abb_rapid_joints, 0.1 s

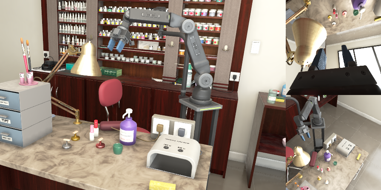R joints 18 19 69 26 70 -57, 504 -135 449, 49 27 -83, -55 83 -5, 46. Camera 954 1119 572, -43 -86 -27, -90 44 6
MoveAbsJ [18.5,19.4,68.6,26.1,69.7,-57.1], vmax, fine, tool0;
g_MoveTo 46.1;

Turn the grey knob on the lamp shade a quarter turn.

MoveAbsJ [24.7,23.9,57.4,35.6,73.4,-60.1], vmax, fine, tool0;
